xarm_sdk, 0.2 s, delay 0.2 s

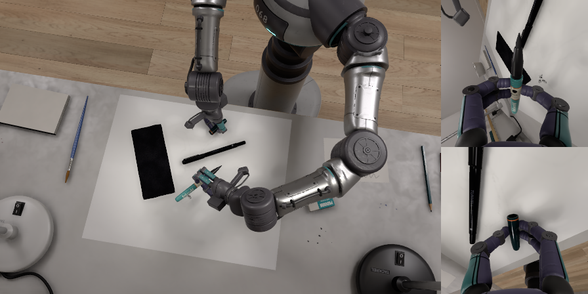R 338 105 762, -3 17 -99, 11 -98 -17, 9, tips 0 -10 96, 8 10 96, -8 10 96. L 451 202 822, 28 -77 -58, 1 60 -80, 7, tips 0 11 84, 8 -8 85, -8 -7 85. Camera 529 384 1624, -19 -26 -95, -81 58 0
right.set_servo_cartesian([337.8, 105.4, 762.3, -170.2, 0.4, 6.5])
right.set_gripper_position(91)
right.move_thumb(0.0, -10.5, 95.8)
right.move_index(7.6, 9.7, 96.4)
right.move_middle(-7.6, 9.8, 96.4)
left.set_servo_cartesian([451.3, 202.2, 822.2, -125.9, 10.1, -167.0])
left.set_gripper_position(69)
left.move_thumb(0.0, 10.7, 84.4)
left.move_index(7.6, -7.6, 85.0)
left.move_middle(-7.6, -7.1, 85.3)

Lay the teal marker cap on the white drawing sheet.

right.set_servo_cartesian([337.7, 105.2, 765.4, -170.2, 0.4, 6.5])
right.set_gripper_position(435)
right.move_thumb(0.0, -27.0, 95.6)
right.move_index(7.6, 28.0, 96.3)
right.move_middle(-7.6, 26.6, 96.5)
left.set_servo_cartesian([451.4, 202.2, 822.2, -125.9, 10.1, -167.1])
left.set_gripper_position(0)
left.move_thumb(0.0, 2.6, 79.5)
left.move_index(7.6, 0.5, 80.0)
left.move_middle(-7.6, -1.0, 81.5)
